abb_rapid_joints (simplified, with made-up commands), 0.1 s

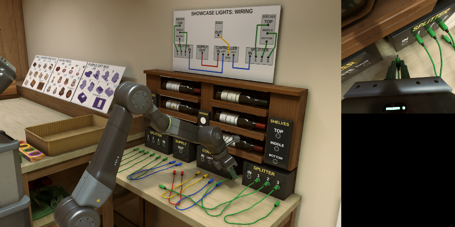R joints 9 37 78 -15 36 26, 680 -198 835, 47 -23 -85, -43 -90 0, 12. Torso joints 250. Base. Camera -347 -797 1414, 70 66 -26, 69 -72 1
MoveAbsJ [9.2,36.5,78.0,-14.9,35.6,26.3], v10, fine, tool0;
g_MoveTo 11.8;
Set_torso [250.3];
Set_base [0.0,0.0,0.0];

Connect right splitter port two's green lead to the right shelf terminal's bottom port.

MoveAbsJ [12.6,33.5,75.1,-7.4,40.3,13.2], v300, fine, tool0;
g_MoveTo 0.0;
